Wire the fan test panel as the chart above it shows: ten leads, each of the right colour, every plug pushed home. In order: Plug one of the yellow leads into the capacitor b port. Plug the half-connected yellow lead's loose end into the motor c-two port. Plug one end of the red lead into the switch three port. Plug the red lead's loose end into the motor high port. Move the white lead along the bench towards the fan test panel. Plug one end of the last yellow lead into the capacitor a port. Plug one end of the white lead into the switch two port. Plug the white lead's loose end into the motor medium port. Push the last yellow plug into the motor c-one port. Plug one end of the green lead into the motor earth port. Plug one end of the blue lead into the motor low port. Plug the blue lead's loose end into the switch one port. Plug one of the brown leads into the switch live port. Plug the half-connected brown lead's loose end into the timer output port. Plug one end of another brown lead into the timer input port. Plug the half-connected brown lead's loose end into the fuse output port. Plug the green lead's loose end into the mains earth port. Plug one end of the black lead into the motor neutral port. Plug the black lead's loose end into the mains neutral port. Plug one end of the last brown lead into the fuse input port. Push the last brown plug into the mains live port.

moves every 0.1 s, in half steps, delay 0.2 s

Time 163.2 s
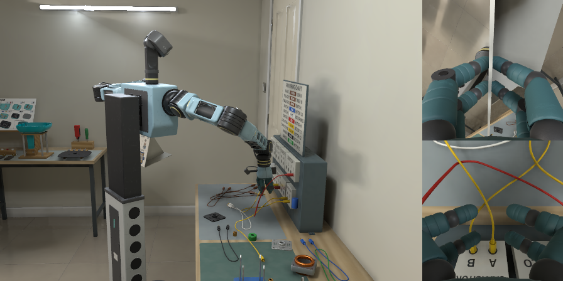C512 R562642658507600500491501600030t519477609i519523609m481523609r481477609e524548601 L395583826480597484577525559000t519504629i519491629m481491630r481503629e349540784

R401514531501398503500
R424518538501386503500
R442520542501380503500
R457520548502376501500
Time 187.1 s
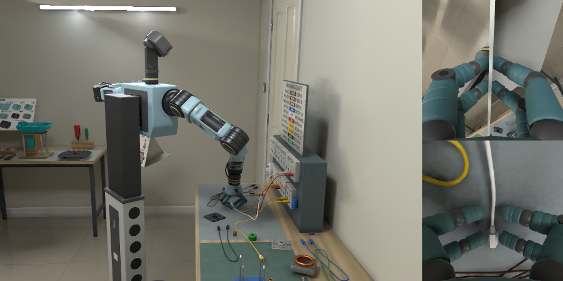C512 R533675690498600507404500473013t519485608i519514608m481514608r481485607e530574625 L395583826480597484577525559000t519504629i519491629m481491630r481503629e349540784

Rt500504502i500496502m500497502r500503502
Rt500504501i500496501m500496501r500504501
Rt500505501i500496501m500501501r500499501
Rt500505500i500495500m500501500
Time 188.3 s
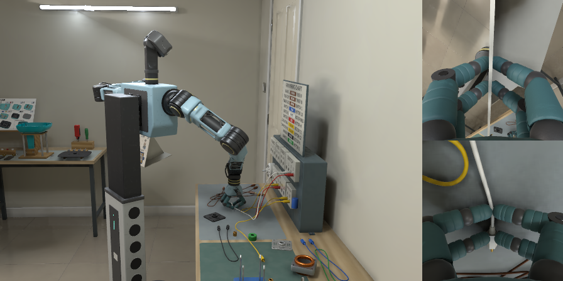C512 R533674690498600507404501473000t519492609i519508609m481509609r481489608e530574625 L395583826480597484577525559000t519504629i519491629m481491630r481503629e349540784

R501474496
R503446497500504500500
R502420494500512500500
R506408489499538502500
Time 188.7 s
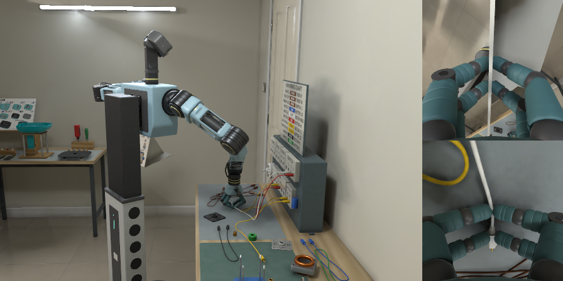C512 R533672690498600508404500473000t519492609i519508609m481509609r481489608e530573623 L395583826480597484577525559000t519504629i519491629m481491630r481503629e349540784

R513410483499568502500
R517426478497594501500
R521444478497612501500e499470474
R523460479497620501500
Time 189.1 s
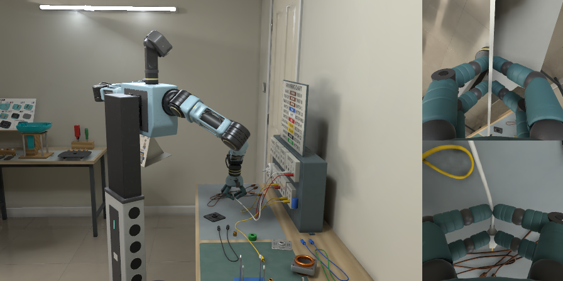C512 R535659689500600508400500495000t519492609i519508609m481509609r481489608e530566617 L395583826480597484577525559000t519504629i519491629m481491630r481503629e349540784

R526468482499624502500
R532474484499624502500
R537478486499624502500
R548482490497622501500
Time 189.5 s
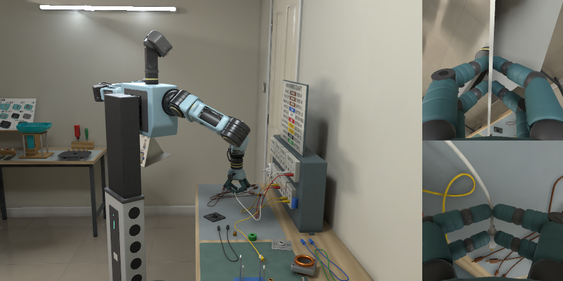C512 R539652686503600505418500557000t519492609i519508609m481509609r481489608e530563614 L395583826480597484577525559000t519504629i519491629m481491630r481503629e349540784

R562484493498614499500
R591494497498594499500
R615502500500570500500
R630510501500542500500
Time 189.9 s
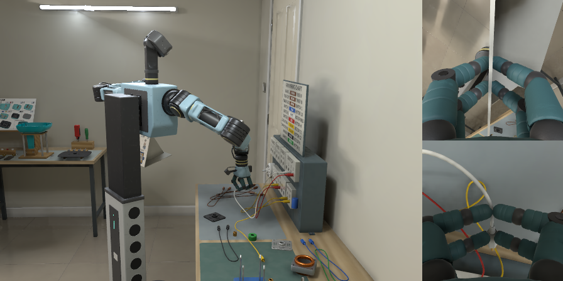C512 R547649685505600501470500595000t519492609i519508609m481509609r481489608e530564615 L395583826480597484577525559000t519504629i519491629m481491630r481503629e349540784

R629512503e520514550
R610508503501508498500
R585504502
R553500501
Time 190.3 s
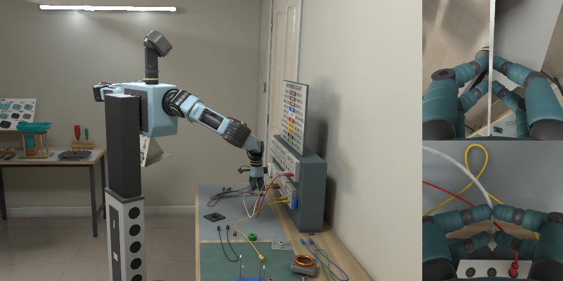C512 R566651685504600500494501600000t519492609i519508609m481509609r481489608e533567623 L395583826480597485577525559000t519504629i519491629m481491630r481503629e349540784

hold
hold
hold
hold
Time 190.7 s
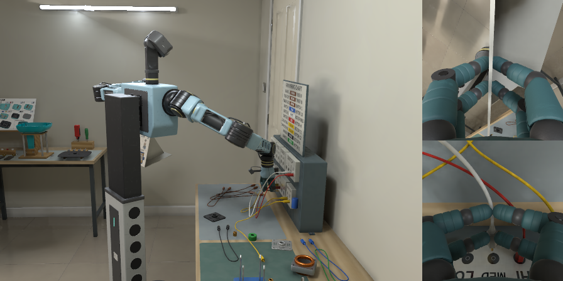C512 R575651686505600500495500600000t519492609i519508609m481509609r481489608e534568626 L395583826480597485577525559000t519504629i519491629m481491630r481503629e349541784

hold
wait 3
R501500498501500496500
R504500500502498490500
R508500501502498488500
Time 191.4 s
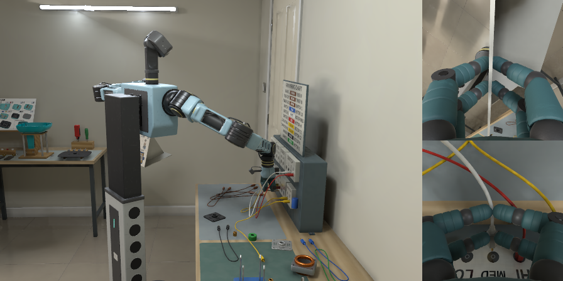C512 R575651686506600500494500600000t519492609i519508609m481509609r481489608e534568626 L395583826480597484577525559000t519504629i519491629m481491630r481503629e349541784

R509500499
R509500499
R510500497
R509498499
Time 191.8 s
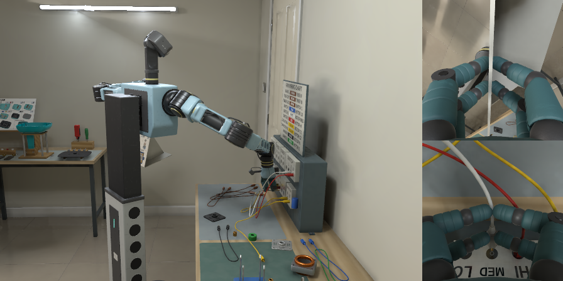C512 R577651686511599501494500600000t519492609i519508609m481509609r481489608e534568625 L395583826480597484577525559000t519504629i519491629m481491630r481503629e349541784

R509498499
R509498499
R510500497
R509500499
